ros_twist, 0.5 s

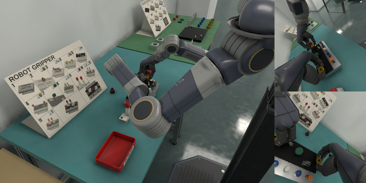R 471 -83 101, -1 0 -100, 100 -10 -1, 16, tips 13 31 124, 24 63 125, 6 61 124, -10 43 56, -22 42 51. L 472 80 101, 0 1 -100, 3 100 1, 16, tips 16 -31 124, 23 -62 125, 6 -63 125, -10 -42 56, -22 -41 51. Base. Camera 125 748 701, 35 -71 -62, -90 -44 1

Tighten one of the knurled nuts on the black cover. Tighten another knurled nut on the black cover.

right_twist: {linear: {x: 0.000, y: 0.001, z: 0.000}, angular: {x: -0.01, y: -0.01, z: -0.75}}
right_gripper: {position: 0.016}
right_thumb: {thumb_x: -0.010, thumb_y: -0.038, thumb_z: 0.011}
right_index: {index_x: 0.003, index_y: 0.021, index_z: 0.006}
right_middle: {middle_x: 0.000, middle_y: 0.016, middle_z: 0.006}
right_ring: {ring_x: 0.000, ring_y: 0.000, ring_z: 0.000}
right_little: {little_x: 0.000, little_y: 0.000, little_z: 0.000}
left_twist: {linear: {x: 0.002, y: 0.000, z: 0.001}, angular: {x: -0.01, y: 0.00, z: -0.75}}
left_gripper: {position: 0.018}
left_thumb: {thumb_x: 0.002, thumb_y: 0.039, thumb_z: 0.012}
left_index: {index_x: 0.003, index_y: -0.018, index_z: 0.005}
left_middle: {middle_x: 0.000, middle_y: -0.019, middle_z: 0.007}
left_ring: {ring_x: 0.000, ring_y: 0.002, ring_z: 0.001}
left_little: {little_x: 0.000, little_y: 0.000, little_z: 0.000}
cmd_vel: {linear: {x: 0.000, y: 0.000}, angular: {z: 0.000}}
